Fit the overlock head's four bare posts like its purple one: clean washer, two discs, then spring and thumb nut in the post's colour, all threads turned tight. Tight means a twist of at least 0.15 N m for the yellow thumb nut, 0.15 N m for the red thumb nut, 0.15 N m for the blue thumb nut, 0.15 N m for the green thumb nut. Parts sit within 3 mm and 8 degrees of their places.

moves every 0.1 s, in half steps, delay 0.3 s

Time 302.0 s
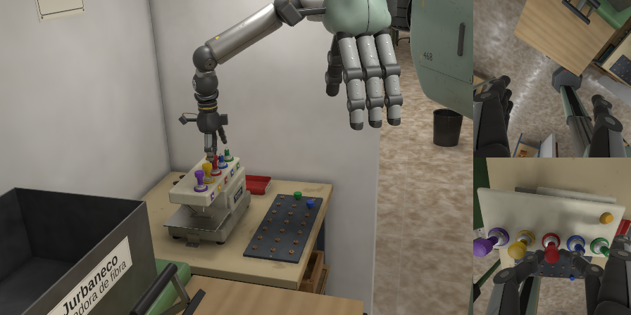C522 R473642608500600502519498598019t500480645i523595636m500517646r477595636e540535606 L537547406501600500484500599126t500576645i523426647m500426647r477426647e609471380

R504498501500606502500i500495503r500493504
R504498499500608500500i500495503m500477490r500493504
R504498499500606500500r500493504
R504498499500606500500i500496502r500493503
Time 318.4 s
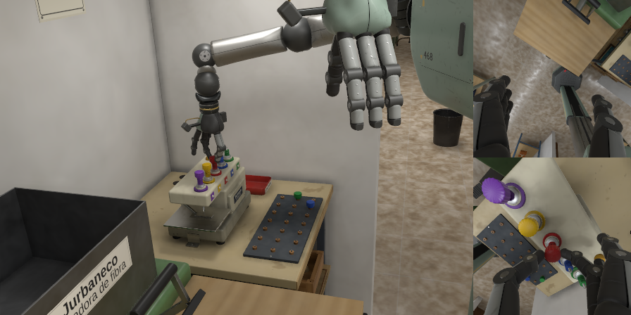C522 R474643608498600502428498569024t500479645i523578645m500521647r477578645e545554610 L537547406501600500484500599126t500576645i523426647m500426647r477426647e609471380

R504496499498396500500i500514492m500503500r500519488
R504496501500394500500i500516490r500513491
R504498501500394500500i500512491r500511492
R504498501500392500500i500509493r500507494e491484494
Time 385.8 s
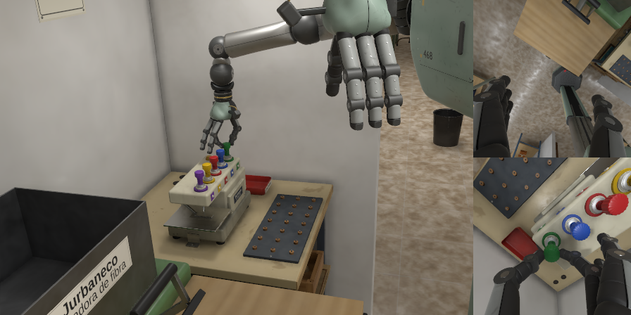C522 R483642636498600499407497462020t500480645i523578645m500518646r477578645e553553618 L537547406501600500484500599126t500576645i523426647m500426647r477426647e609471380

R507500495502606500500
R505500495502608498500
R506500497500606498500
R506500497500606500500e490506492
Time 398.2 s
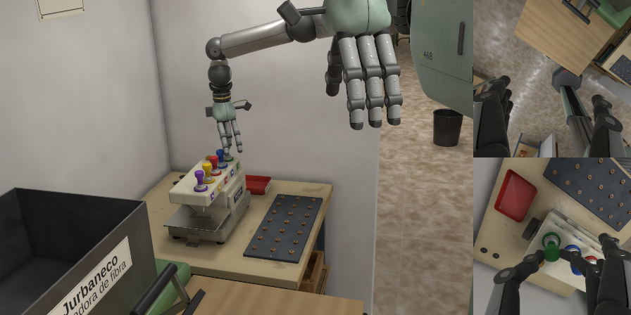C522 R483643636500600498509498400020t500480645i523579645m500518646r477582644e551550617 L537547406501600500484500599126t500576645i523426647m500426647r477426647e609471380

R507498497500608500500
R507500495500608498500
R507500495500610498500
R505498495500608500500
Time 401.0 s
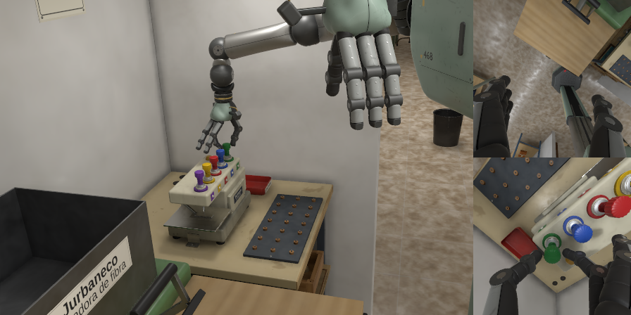C522 R484643636498600498431497428032t500474645i523598633m500525646r477598633e552552617 L537547406501600500484500599126t500576645i523426647m500426647r477426647e609471380

R504498497500392502500
R502498498500392502500
R504496497500394500500
R502496498500392500500
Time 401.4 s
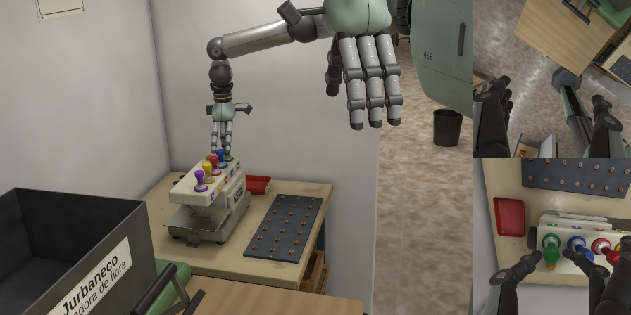C522 R484643636500600498504498400032t500474645i523602629m500525646r477602629e551549617 L537547406501600500484500599126t500576645i523426647m500426647r477426647e609471380

R502496498500394500500
R504496497500394500500
R504496499500392500500
R504498499500392500500
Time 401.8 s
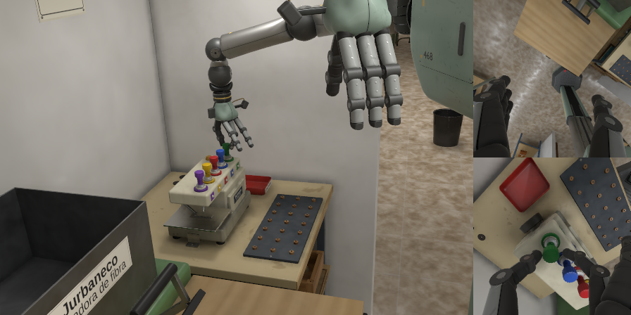C522 R484643636501600498575498434032t500474645i523602629m500525646r477602629e549548615 L537547406501600500484500599126t500576645i523426647m500426647r477426647e609471380

R502498498500394502500
R504498497500394502500
R504496499500394500500t500503500m500497500e496482499
R504496499500392500500t500505500m500495500
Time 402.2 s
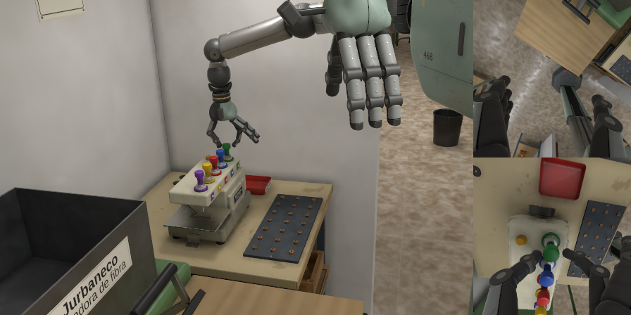C522 R484643636502600500600498508032t500474645i523602629m500525646r477602629e549545615 L537547406501600500484500599126t500576645i523426647m500426647r477426647e609471380

R502496498500404500500
R504496497500428500500t500505500m500495500
R504496497500456500500t500499500m500495500
R504496499500480500500m500498500
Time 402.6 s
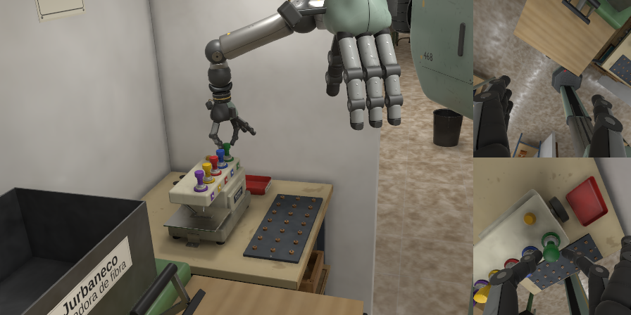C522 R484643636501600501564499577027t500477645i523602629m500522646r477602629e549542616 L537547406501600500484500599126t500576645i523426647m500426647r477426647e609471380

R504498499t500506498i500499502m500492497r500499501
Rt500514496i500496503m500484494r500496504
Rt500518493i500494505m500478490r500494505
R502498498500516502500t500523490i500494505m500470484r500494505
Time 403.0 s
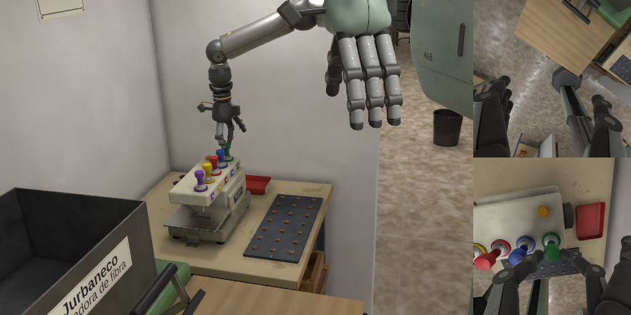C522 R484643636501600502539498592024t500477645i523602629m500519647r477602629e549541616 L537547406501600500484500599126t500576645i523426647m500426647r477426647e609471380

R504498497500542502500t500524489i500494505m500467482r500494505
R504496499500570500500t500524489i500494505m500466481r500494505
R502496500500592500500t500524489i500493505r500493505
R504498499500602500500i500493504
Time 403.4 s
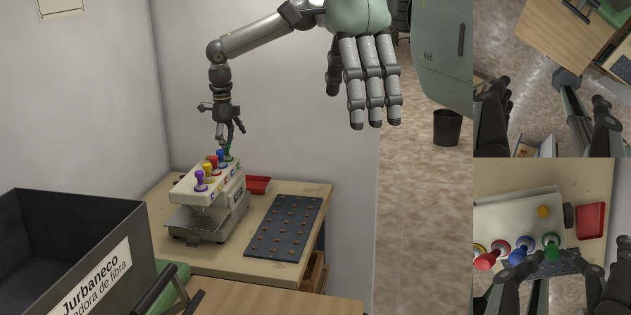C522 R484643635500600501547499588019t500480644i523597634m500517646r477597634e550542617 L537547406501600500484500599126t500576645i523426647m500426647r477426647e609471380

R504498499500604500500i500493504
R504498499502606500500i500493504r500496502
R504498499502606500500i500493504r500495503
R504498499500606500500i500493504r500495503
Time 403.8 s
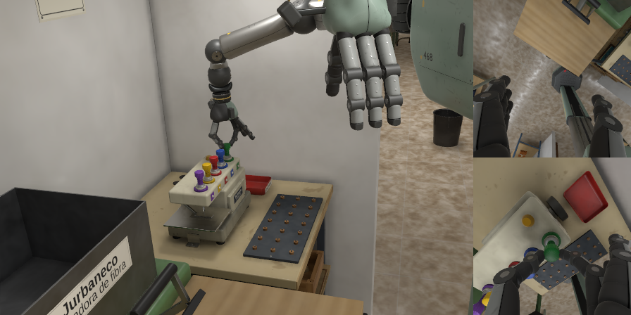C522 R484643635501600500593499538019t500480644i523589639m500517646r477589640e549545616 L537547406501600500484500599126t500576645i523426647m500426647r477426647e609471380

R506498499500606500500i500494503m500466482r500495503
R506498499500608500500
R506498499500608500500
R506498499500604500500
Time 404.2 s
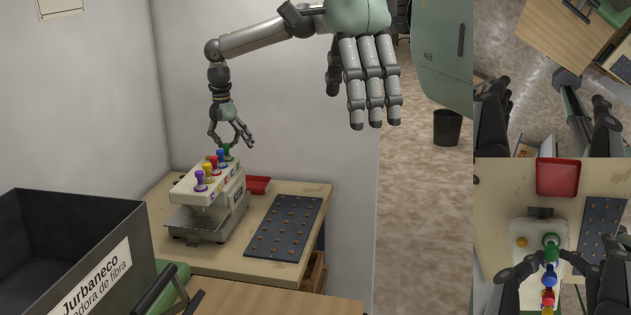C522 R484643635501600499592498461019t500480644i523581644m500517646r477585642e549547615 L537547406501600500484500599126t500576645i523426647m500426647r477426647e609471380

R506498499500604500500
R507498497500606500500
R507498497500606500500e503504504
R507498497500606500500
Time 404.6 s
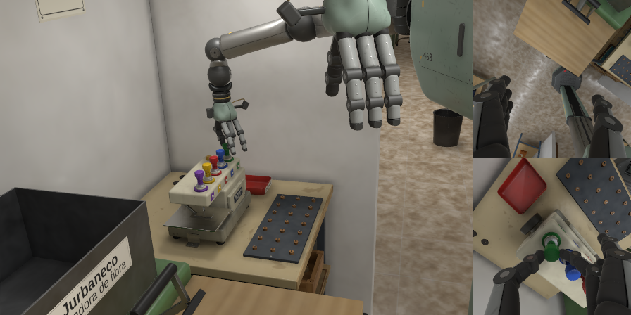C522 R483643636500600498536498407019t500480644i523579645m500517646r477582644e550550616 L537547406501600500484500599126t500576645i523426647m500426647r477426647e609471380

R507498497500606500500
R507498497500606498500
R507498495500604498500
R507500495500606500500
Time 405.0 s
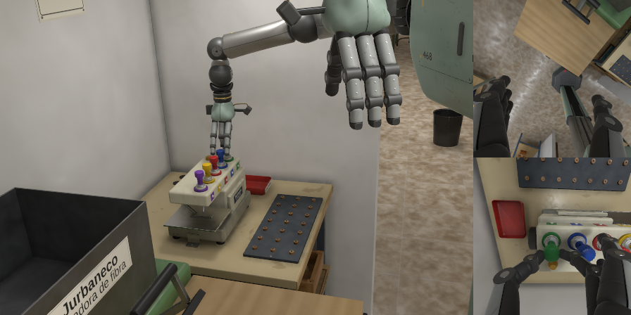C522 R483643636498600498457497410019t500480644i523579645m500517646r477582644e552551618 L537547406501600500484500599126t500576645i523426647m500426647r477426647e609471380

R507500495500606500500
R507498495500606498500
R507500495500606498500
R505500493500604500500
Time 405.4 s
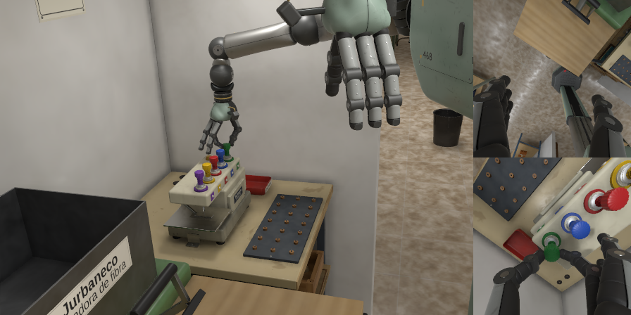C522 R483643636497600499406497467019t500481644i523579645m500517646r477582644e554553618 L537547406501600500484500599126t500576645i523426647m500426647r477426647e609471380

R505500493500602500500
R505500495500586500500
R505500495500560498500
R505500495500536498500
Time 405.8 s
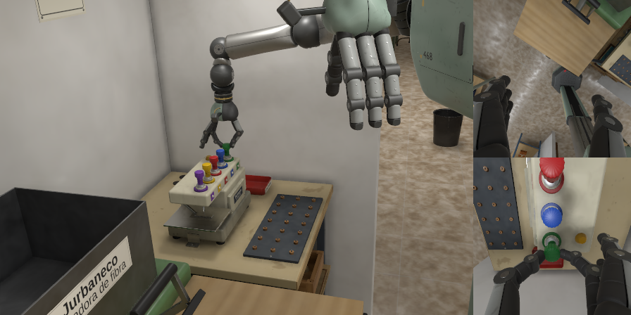C522 R484643636497600501410497544019t500481644i523579645m500518646r477582644e554555618 L537547406501600500484500599126t500576645i523426647m500426647r477426647e609471380

hold
hold
R503498493500500500500
hold
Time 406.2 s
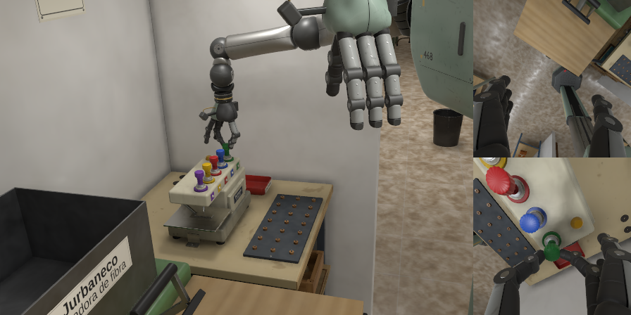C522 R484643636498600501434498575019t500481644i523579645m500518646r477582644e553556617 L537547406501600500484500599126t500576645i523426647m500426647r477426647e609471380

hold
Rt500512496m500481493
Rt500501500m500499500
R503496493t500499500m500501500
hold
Rt500499500
Rt500499500m500499500
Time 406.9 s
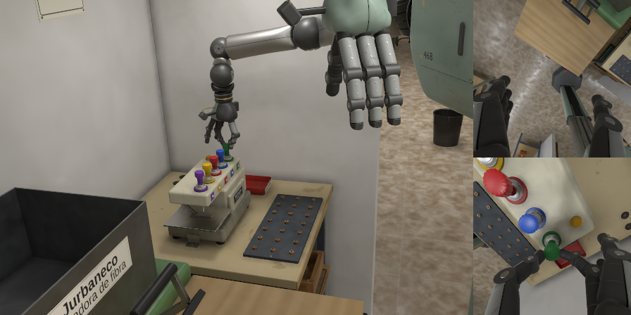C522 R484643636498600502435498576021t500480644i523579645m500519647r477582644e554556617 L537547406501600500484500599126t500576645i523426647m500426647r477426647e609471380

Rt500494500i500502499m500503500r500501499
Rt500497500i500510495m500501499r500508495
R503490495t500495500i500511494m500504499r500509494
R504480497t500493500i500514492m500506500r500513491
R504464499t500490500i500512491m500510500r500512491e499478506
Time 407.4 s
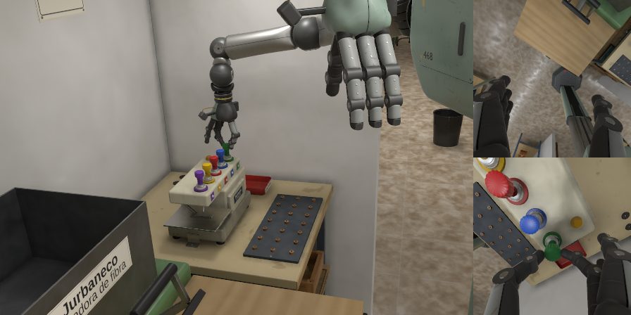C522 R484643636498600501435498576027t500477644i523579645m500522647r477582644e553556617 L537547406501600500484500599126t500576645i523426647m500426647r477426647e609471380

R504452497t500488501i500511492m500511501r500510493e502462510
R507444497500490500500t500487500i500508493m500512500r500507495e507454513
R515442495500478500500t500487500i500506495m500512500r500505496e510450518
R523442493500474500500e521452522
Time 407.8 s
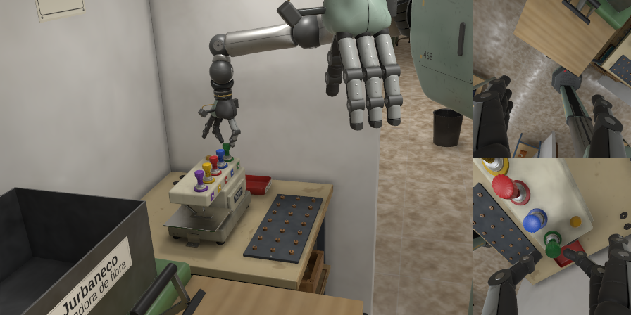C522 R484638635498600501435498576041t500470644i523594636m500529646r477596634e554551619 L537547406501600500484500599126t500576645i523426647m500426647r477426647e609471380

R531448490500474500500t500494500i500502498e531454524
R538454486500472500500e536460526
R542456486500472500500i500501499e538466525
R536468487500474500500e528472517 Le494498501
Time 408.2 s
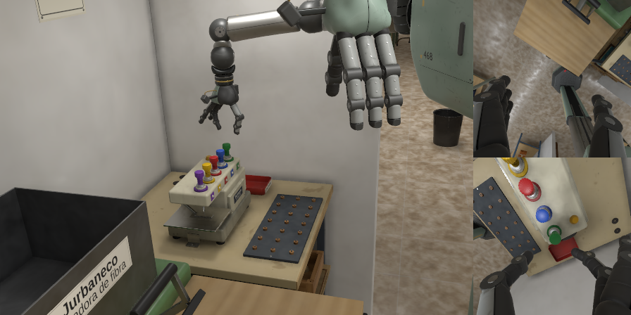C522 R487626634498600501424498565066t500457645i523601630m500541646r477602630e560541625 L537547406501600500484500599126t500576645i523426647m500426647r477426647e609471380

R526480489500478500500e518482511
R515488493500486498500
hold
hold
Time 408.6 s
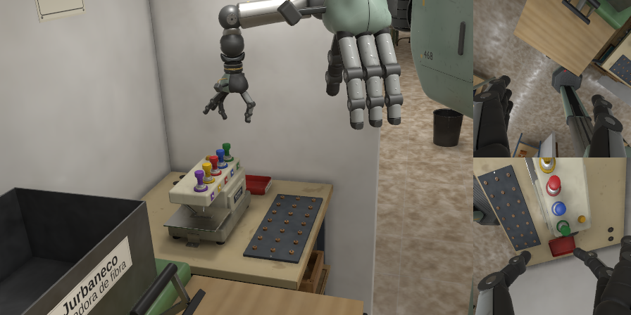C522 R495619632497600501412497548069t500456645i523602629m500542646r477602629e568535630 L537547406501600500484500599126t500576645i523426647m500426647r477426647e608471380

hold
hold
hold
hold
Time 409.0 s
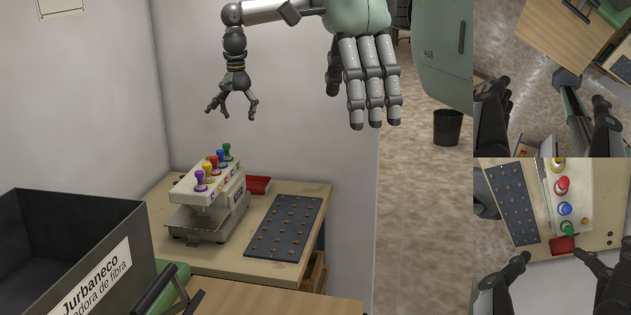C522 R496618631498600501410498544069t500456645i523602629m500542646r477602629e568534630 L537547406501600500484500599126t500576645i523426647m500426647r477426647e608471380

hold
hold
hold
hold
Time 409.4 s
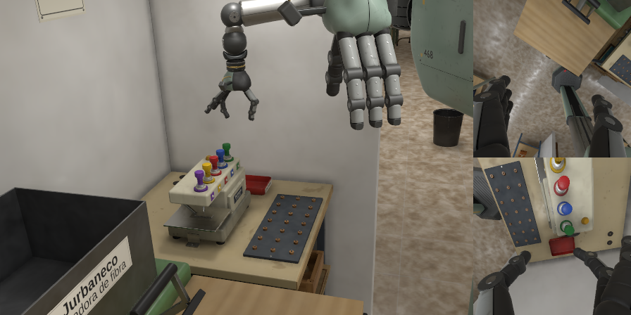C522 R496618631498600501410498544069t500456645i523602629m500542646r477602629e568534630 L537547406501600500484500599126t500576645i523426647m500426647r477426647e608471379

hold
hold
hold
hold
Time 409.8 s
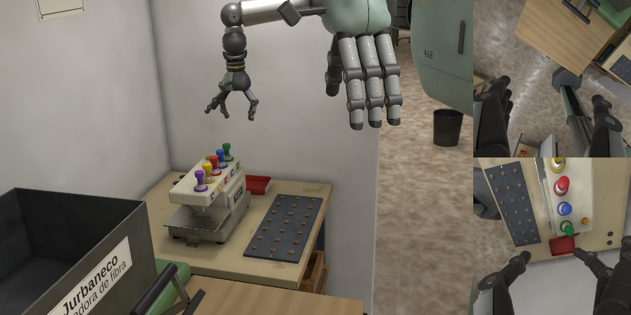C522 R496618631498600501410498544069t500456645i523602629m500542646r477602629e568534630 L537547406501600500484500599126t500576645i523426647m500426647r477426647e608471380

hold
hold
hold
hold
